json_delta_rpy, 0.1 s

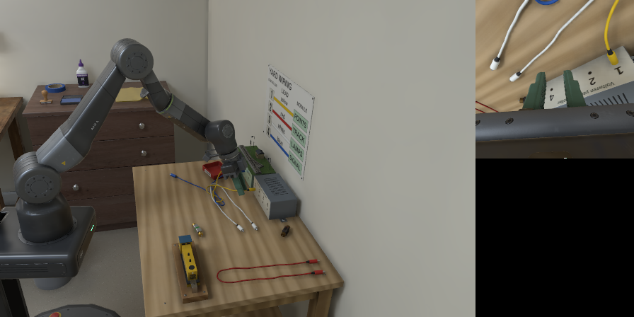R 671 158 83, 36 -14 -92, 35 94 -1, 24. Base. Camera 533 -1015 815, 9 88 -46, 100 -8 4

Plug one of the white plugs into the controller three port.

{"arm": {"position": {"x": -4.9, "y": -20.8, "z": -3.1}, "rotation": {"roll": 0.1, "pitch": -0.4, "yaw": -8.0}}}
